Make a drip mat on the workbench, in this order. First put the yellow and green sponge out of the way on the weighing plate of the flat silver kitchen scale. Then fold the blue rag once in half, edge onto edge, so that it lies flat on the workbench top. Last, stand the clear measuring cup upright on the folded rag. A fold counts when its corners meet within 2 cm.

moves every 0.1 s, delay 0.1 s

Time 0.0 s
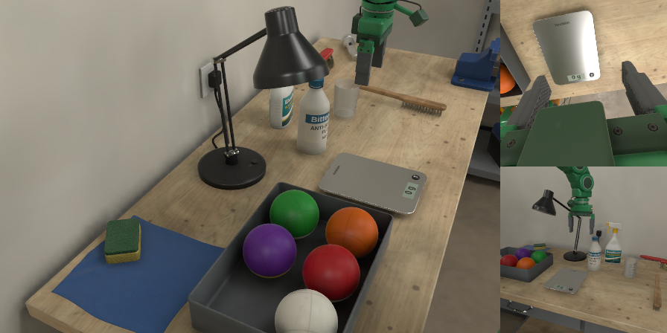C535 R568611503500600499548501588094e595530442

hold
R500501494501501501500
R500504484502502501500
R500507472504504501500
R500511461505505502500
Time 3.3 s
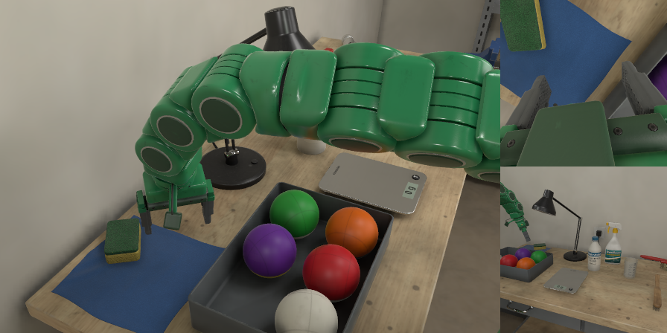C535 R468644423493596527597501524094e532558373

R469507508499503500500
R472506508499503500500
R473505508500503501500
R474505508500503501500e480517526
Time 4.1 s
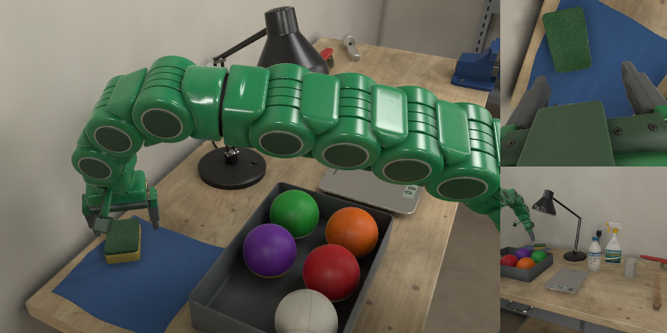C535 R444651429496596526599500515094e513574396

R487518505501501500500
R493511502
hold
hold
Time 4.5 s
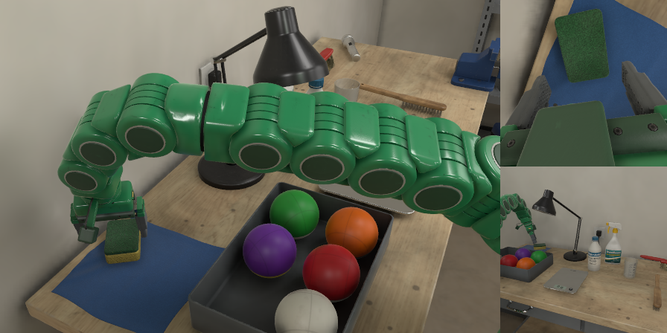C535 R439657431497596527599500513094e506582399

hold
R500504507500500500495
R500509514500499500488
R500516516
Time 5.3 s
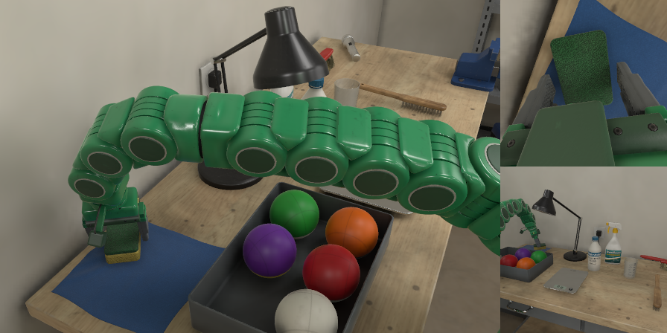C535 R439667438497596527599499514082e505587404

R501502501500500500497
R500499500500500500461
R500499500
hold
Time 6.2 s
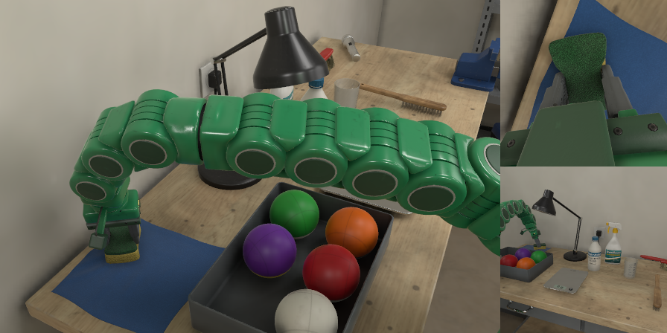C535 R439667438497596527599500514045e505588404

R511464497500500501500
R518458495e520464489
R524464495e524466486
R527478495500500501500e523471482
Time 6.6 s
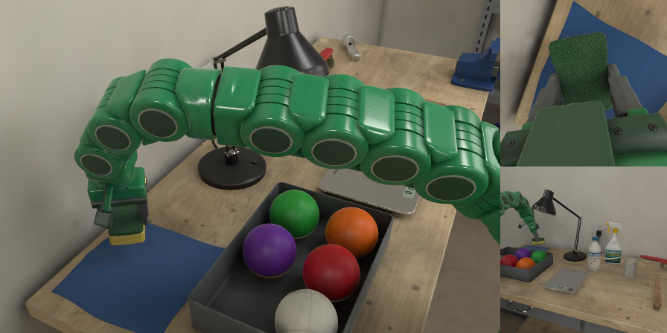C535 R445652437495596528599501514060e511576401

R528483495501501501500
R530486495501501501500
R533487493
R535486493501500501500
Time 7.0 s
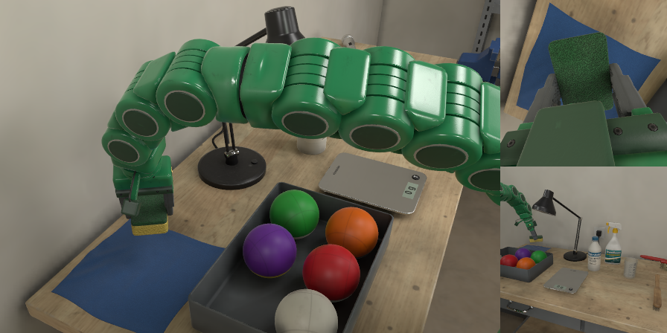C535 R457645434493596528599503514064e521564391

R538486493501501502500
R542485492
R546484491501501501500
R549484492501501501500
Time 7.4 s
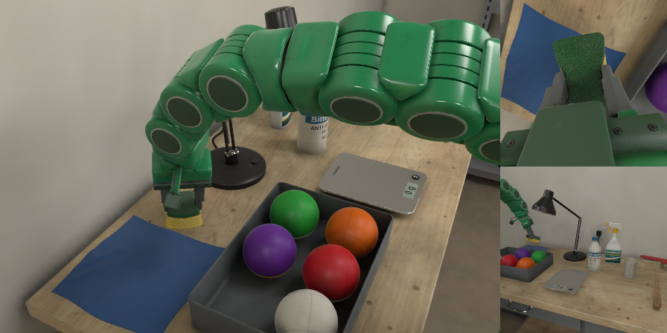C535 R472640431491595529599506513045e533552379

R553484492501501501500
R553485493501502501500
R554486494501502500500
R554487495501502500500
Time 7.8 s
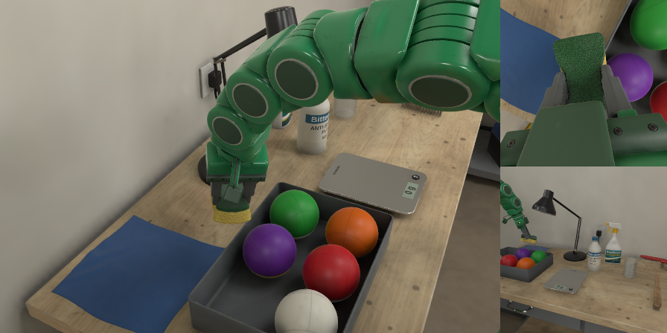C535 R497633427488594531599509511045e550542368

R555490497501503500500
R555491499501504500500
R555492501501504499500
R557495504501505498500
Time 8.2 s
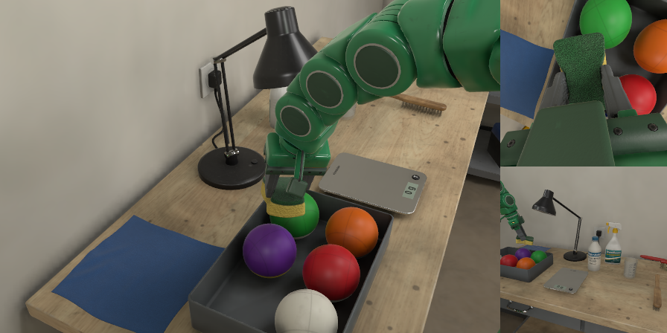C535 R520630425488594532599510507045e568535361

R555497508500505498500
R554499514500506498500
R552501522500508498500
R549504530500509497500
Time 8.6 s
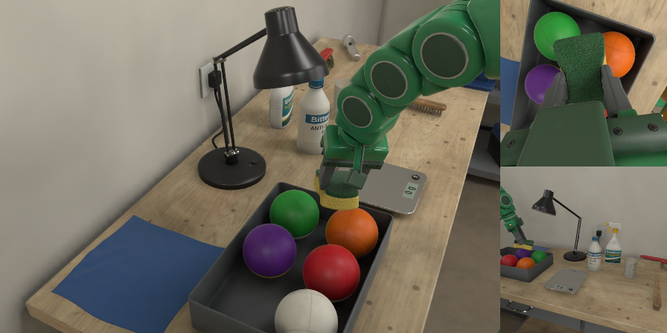C535 R544629429491594533600509500045e583532359

R541507537499509496500
R534510543499510496500
R528513548499510497500
R522515551499509497500
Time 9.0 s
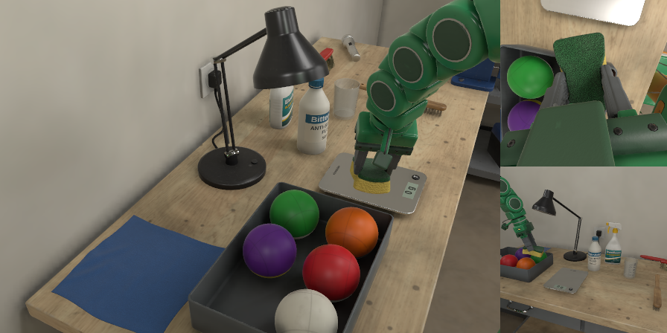C535 R561633445499595532599505486045e586531370

R517517552499509498500
R513519553499509498500
R510522553499508498500
R507522552499507499500
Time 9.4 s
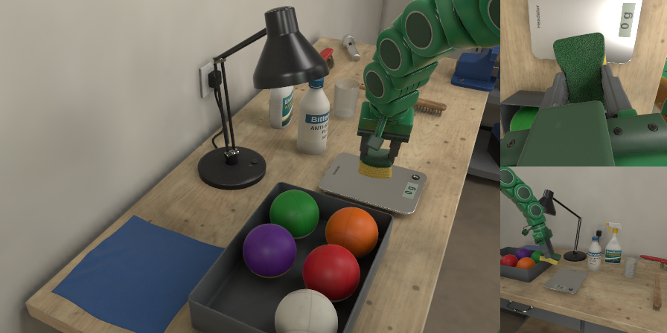C535 R568639464505596529597502474045e581535392

R504524549499506499500
R503528543500505499500
R502531533500504500500
R501531520
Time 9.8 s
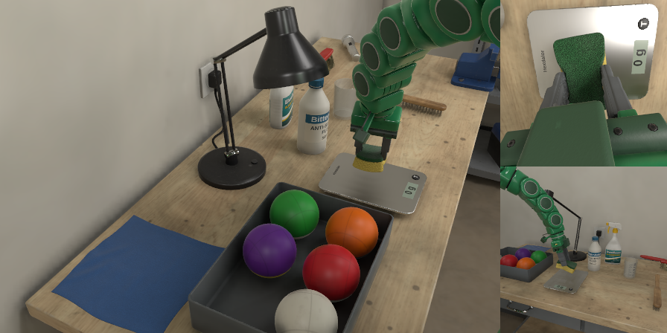C535 R571651485510596525593500464045e575542414

R500529510
R499524504
R499517502
R499509501
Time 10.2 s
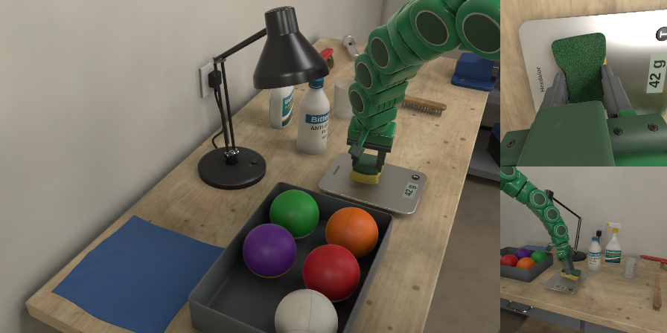C535 R571662489510596525593500463045e573549424

hold
hold
R500500500
hold
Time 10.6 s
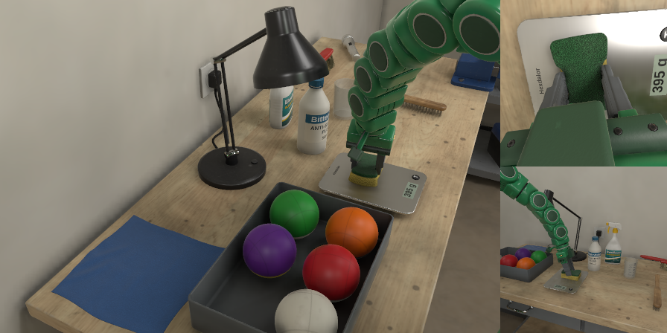C535 R571663489510596526593500463045e572551424

hold
hold
R500500500
hold
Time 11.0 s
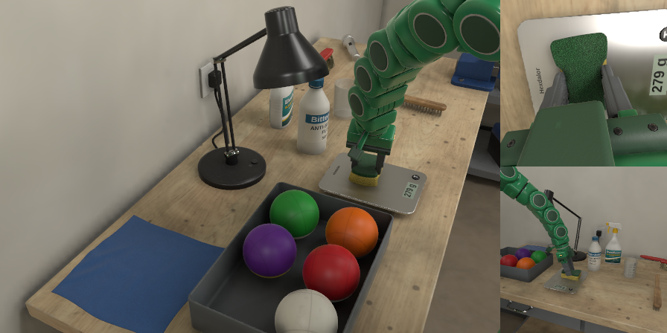C535 R571663489510596526593500463045e572550424

hold
hold
hold
R500500500500500500535
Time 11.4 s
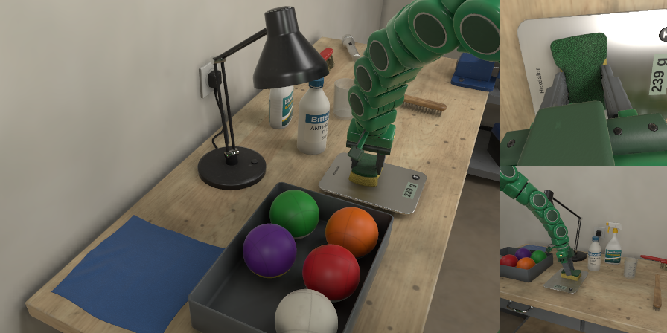C535 R571663489510596526593500463045e572550424

hold
hold
hold
R500500500
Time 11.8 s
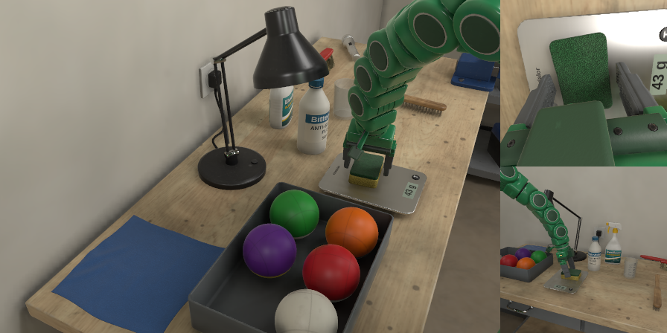C535 R571663489510596526593500463080e572550424

hold
hold
hold
R500491500
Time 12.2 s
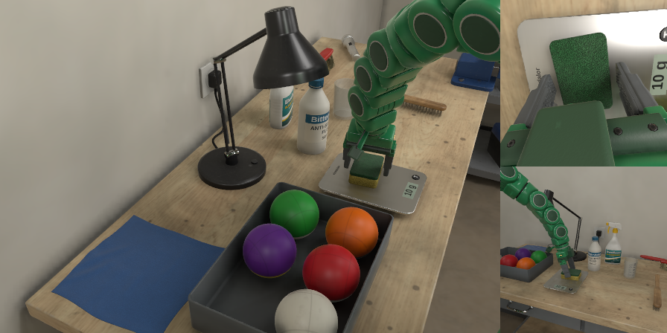C535 R571663489510596526593500463080e572550424

R500480499
R498468492500499500500
R496461482500496500494
R494467468499493501500
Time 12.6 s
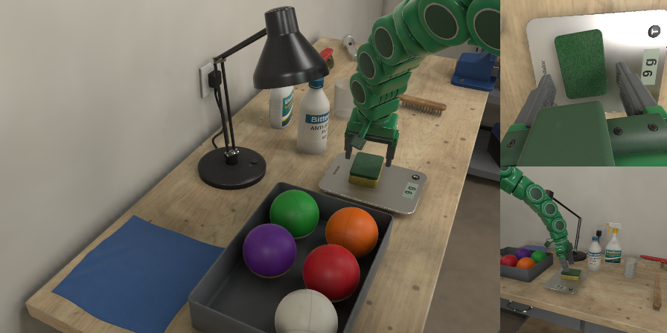C535 R571656487510596526593500464080e574546420

R492479456499490501495
R490487450499489501500
R490491447499489500495
R487493448499489500500
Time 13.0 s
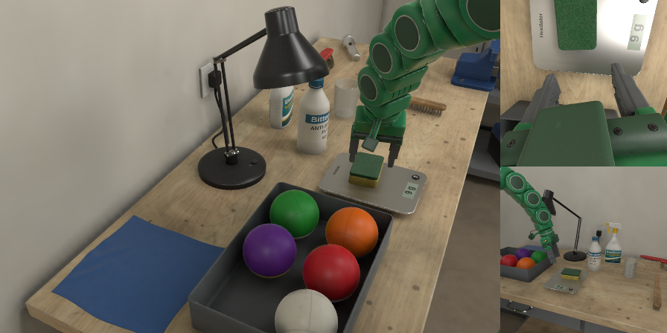C535 R567645468504596526598502478064e579537402

R483493449498489501494
R479494450497489501500
R474492452497489501495
R468492455497489501500
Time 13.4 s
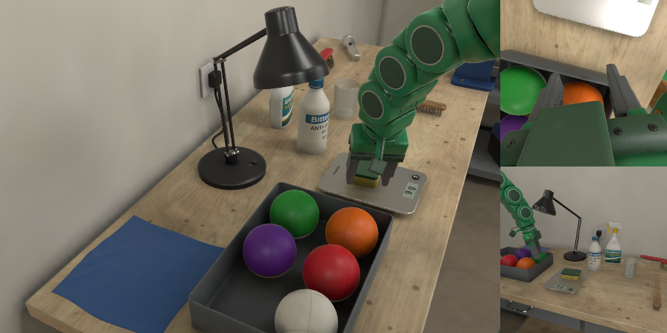C535 R558642446499597525600503495053e583534385

R463493459496490501494
R458494464496491501500
R455495469496491501495
R452497475496492500500
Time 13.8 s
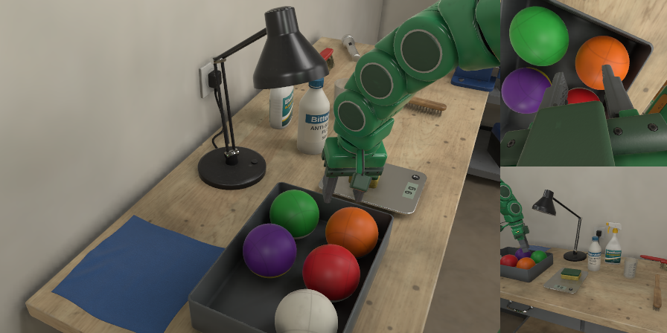C535 R544639432495598521600504507047e581532374

R449497482496492500496
R446497489496493500500
R447501495496494499497
R446501501496495500500
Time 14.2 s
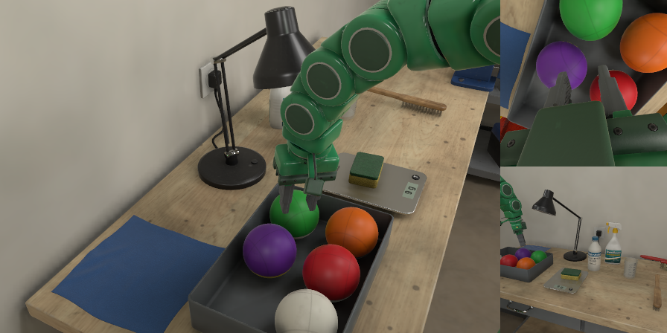C535 R520637424494599515598503519035e569533374

R447503505496496499497
R448505508497496499500
R449511510496496499500
R456521512495496498500
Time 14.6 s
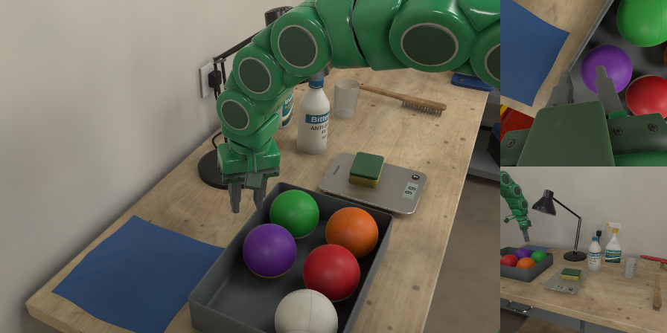C535 R498638426496599510597502525032e551538383

R465533514495496498500
R481542512495497498500
R494545510496499499500
R500544507497499499500
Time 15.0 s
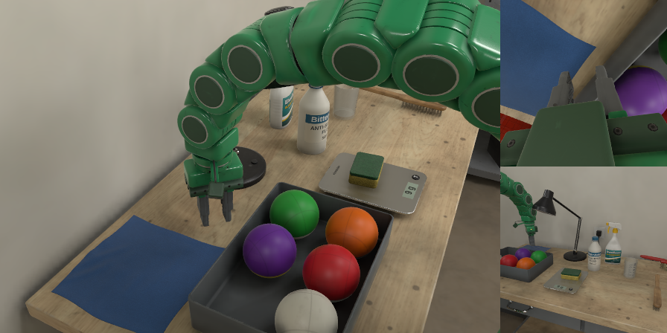C535 R486653432499600502596500529032e537549397

R501539504
R500531502499500500500
R501523500
R501513500
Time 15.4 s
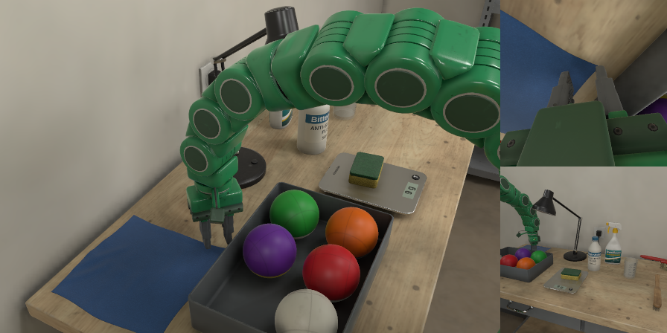C535 R486668433500600500596500529032e531559403

R500504500
hold
hold
hold
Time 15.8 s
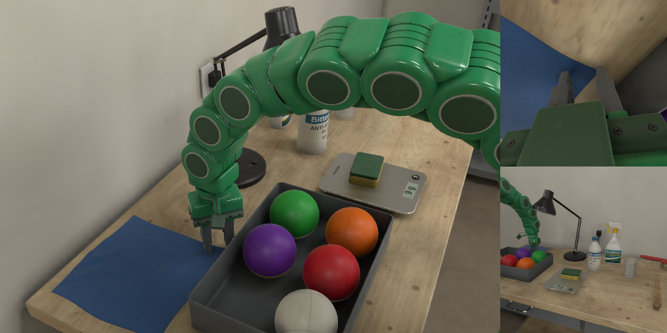C535 R486670433500600500596500529032e530561403

R500500499
R500502498
R500504498
R501506499
R501505500
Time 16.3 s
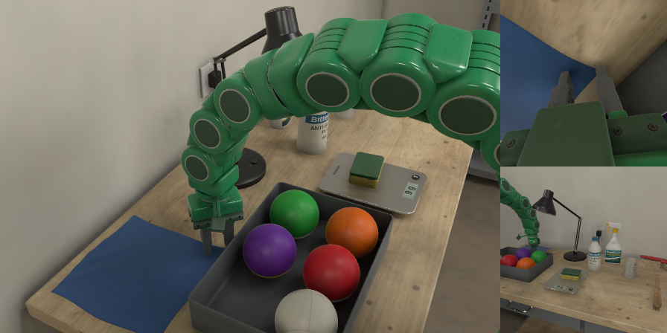C535 R486671433500600500596500529032e530561403

R500503500
R500502500
R500502500
R500502500500500500497
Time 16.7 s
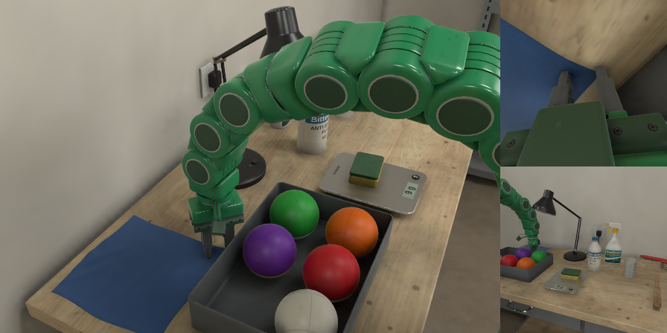C535 R487673433500600500596500529032e530562403

R500502500500500500490
R499502499
R497502499500500500494
R496502499
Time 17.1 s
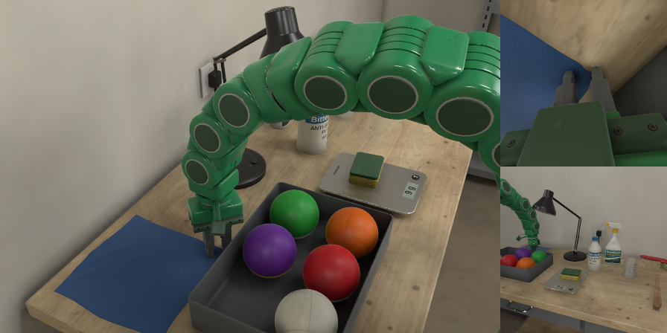C535 R486673433500600500596500529022e529562403

R496502499500500500493
R496502498
R496502498500500500495
R496502498
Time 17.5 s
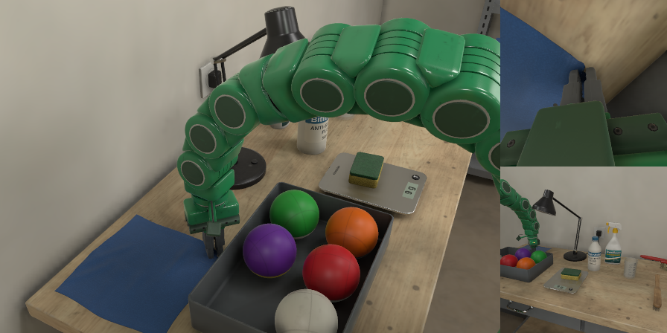C535 R485673432500600500596500530009e528563403

R496502499
hold
hold
hold
R505492501
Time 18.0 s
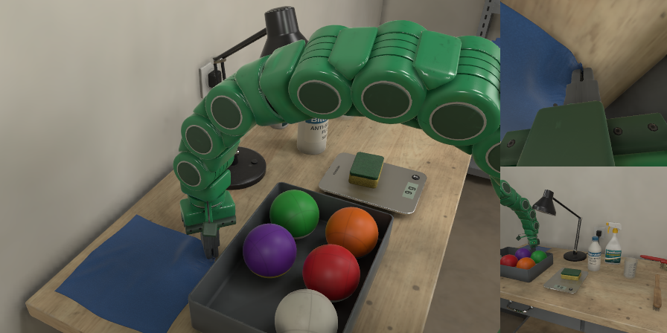C535 R483673432500600500596500530002e527563403

R507485502500499500500
R493483498
R476485493500501500500
R467489489
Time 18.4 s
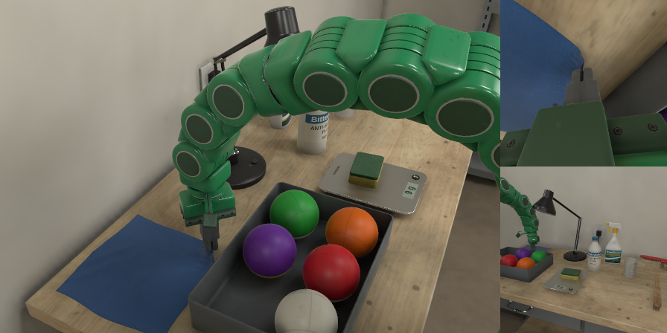C535 R481667431500600500595500530002e529560402

R464491488
R465495486
R465496485
R465496484499499501500
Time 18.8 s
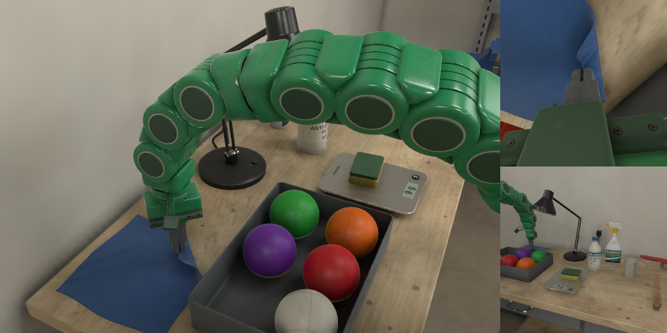C535 R468664427501600500596499529002e521564400

R466497482499497501500
R466497480500496501500
R468497479500494500500
R470497477500492500500
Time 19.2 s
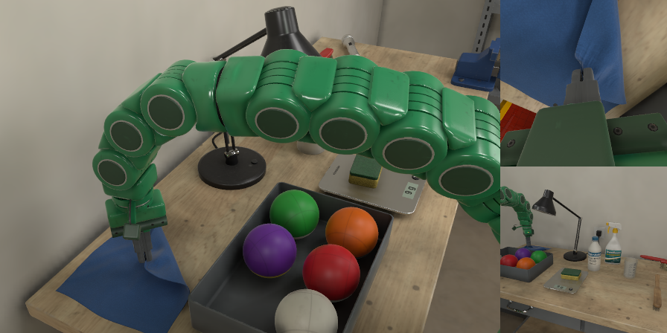C535 R452661419500600500594499534002e513570399

R471498475499491501500
R473498473499489501500
R475498473500486501500
R482497474500484500500
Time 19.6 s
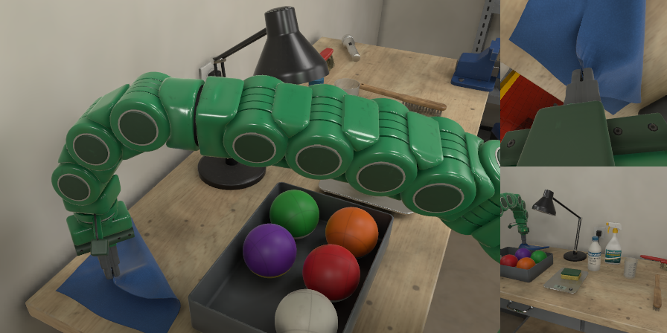C535 R440661410500600500589500545002e505578397

R488498477500484500500
R495499482499484500500e498509496
R501499486499484500500e502504497
R505498488500484501500e506498496
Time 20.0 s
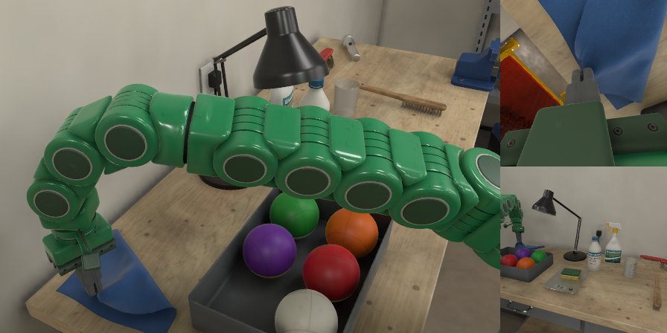C535 R435660399501600500574500567002e501584394

R507497489500483501500e509494494
R511498492500482500500
R514499493500482500500
R515500494500483499500
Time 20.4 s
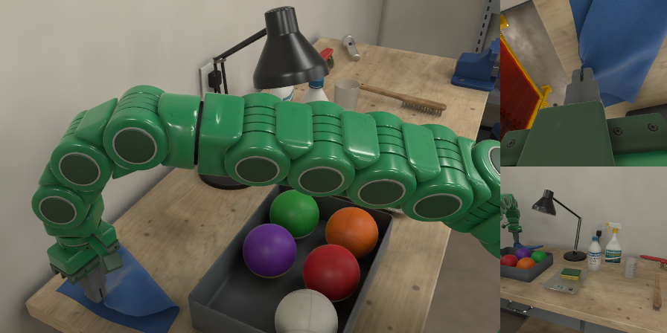C535 R438659395499600500555500584002e505582392

R515498496500484499500
R515498497499484500500
R516499498499483500500
R516499497500482500500
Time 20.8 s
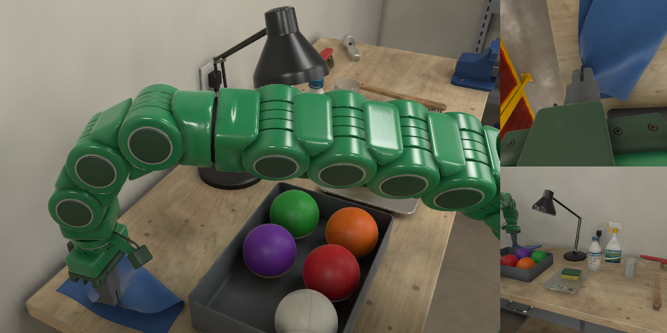C535 R445659393500600500532500595002e510578389

R516499497500482500500
R515500498500483499500
R512499499500484500500
R509498497500483500500
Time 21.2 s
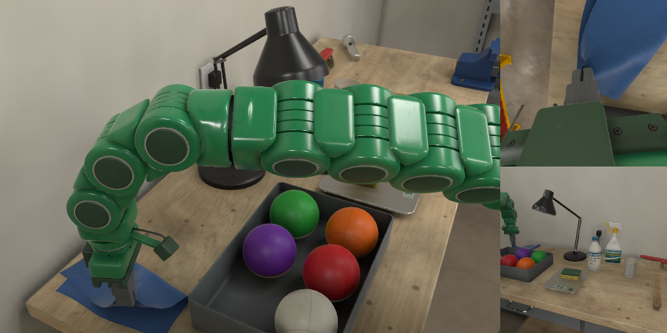C535 R451658392500600500507500600002e516575385

R508499497500483499500
R506500498500487499500
R504500499500491500500
hold
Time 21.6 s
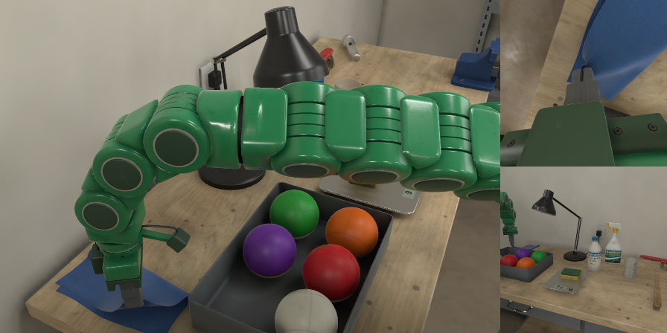C535 R454658391500600500485500599002e519574383

R500499500500499500500e500497497
hold
hold
R505505502500498500500
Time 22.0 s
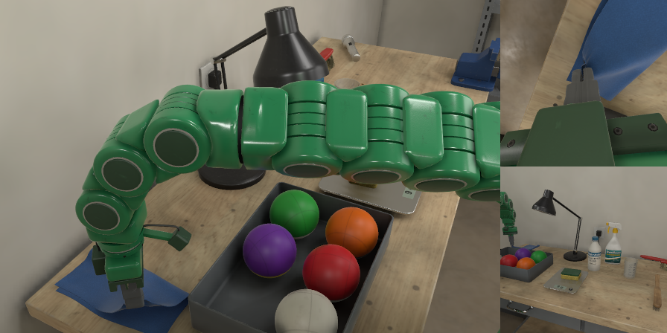C535 R454658391500600500483500599002e519573382

R509510504500495500500e504498489
R511513504500494500500e504496485
R513515503500494500500
R511517502501495500500
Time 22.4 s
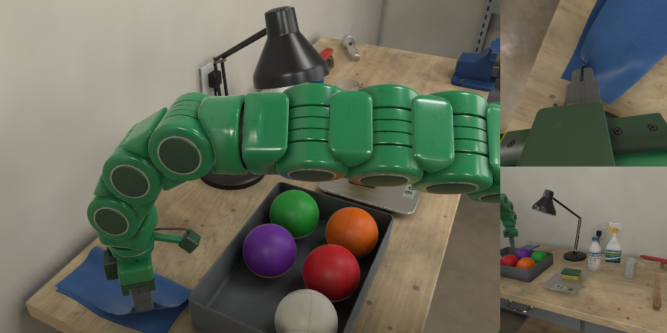C535 R458663392500600499476501597002e520572379

R509517502501496500500
R506515501
R504512501500498500500
R502507500
